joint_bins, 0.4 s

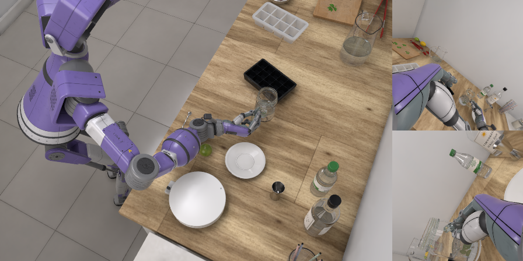R joints 84 68 -83 103 -32 -48 -145, 642 -337 119, 89 46 8, 46 -86 -19, 0, tips 15 45 123, 23 51 125, 6 51 124, -10 41 60. L joints 101 35 -21 103 -92 84 -102, 503 63 411, -16 -89 -42, -99 13 10, 96, tips 15 12 123, 21 -106 124, 4 -106 125, -13 -107 122. Torso joints 423. Camera 265 -993 1336, 10 47 -88, 95 -31 -5

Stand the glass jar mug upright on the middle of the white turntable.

126 129 133 130 115 123 140 0 128 128 128 128 128 128 128 128 128 128 129 127 128 128 128 128 128 128 128 255 128 128 128 128 128 128 128 128 128 128 128 128 128
